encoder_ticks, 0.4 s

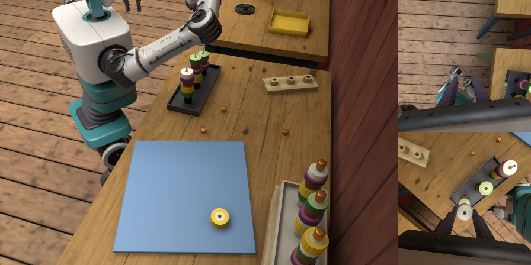R joints 122 28 -94 87 -62 102 -17, 449 -122 217, 0 0 -100, -98 20 0, 46. L joints 140 51 -94 121 -45 102 -54, 283 193 239, 1 0 -100, 79 -62 1, 40. Torso joints 380. Base. Camera -195 -1095 870, 37 57 -73, 84 -54 0
3433,2366,977,3038,1339,3207,1853,46,3639,2623,978,3421,1533,3214,1434,40,380,0,0,2048

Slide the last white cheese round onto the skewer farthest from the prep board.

3411,2378,969,3071,1321,3180,1864,43,3639,2622,978,3421,1533,3214,1434,40,380,0,0,2048
